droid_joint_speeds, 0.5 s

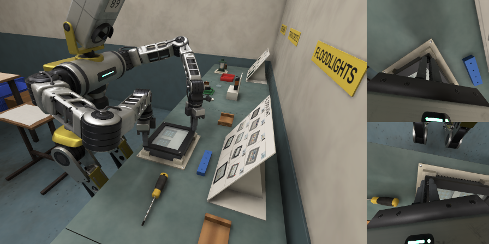R joints 86 25 -98 127 -99 84 -98, 286 -47 70, 0 0 -100, -35 94 0, 8. L joints 108 30 -125 99 -78 63 102, 451 141 70, 0 0 -100, 66 -75 0, 8. Torso joints 381. Base. Camera 613 -647 566, -23 83 -50, 96 28 4

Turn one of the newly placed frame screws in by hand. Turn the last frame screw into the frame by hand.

[-0.10, 0.01, 0.09, 0.01, -0.04, 0.09, 2.00, 1.00, -0.08, 0.05, 0.12, 0.01, -0.08, 0.08, -2.01, 1.00, -0.001, 0.000, 0.000, 0.000]
